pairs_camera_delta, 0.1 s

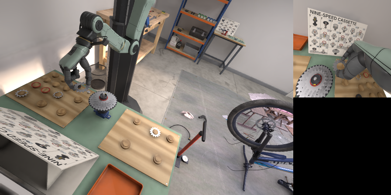R -292 -58 601, 0 81 58, -68 43 -59, 26, tips 19 24 149, 19 87 150, 8 53 84, -13 49 74. Base. Camera 637, 26 -68 -68

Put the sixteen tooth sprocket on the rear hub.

position x=+49 y=+7 z=+7 rotation rx=+1.2 ry=-1.0 rz=-3.0 grip=-15 thumb thumb_x=+0 thumb_y=+3 thumb_z=+0 index index_x=+0 index_y=-3 index_z=+0 middle middle_x=+0 middle_y=+0 middle_z=+0 ring ring_x=+0 ring_y=+0 ring_z=+0 | base forward=+0 left=+0 turn_left=+0.0
